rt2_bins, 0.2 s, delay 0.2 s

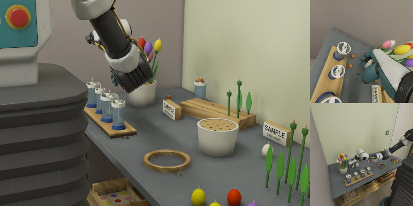R 511 -464 127, -1 -1 -100, 94 -33 -1, 31, tips 15 23 124, 24 69 125, 6 69 125, -10 40 66, -21 39 60. Base. Camera -1003 97 523, 87 -41 -29, -43 -90 1

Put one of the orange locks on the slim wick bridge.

0 117 118 117 129 127 154 174 128 128 128 128 128 128 128 128 128 128 128 128 128 128 128 128 128 128
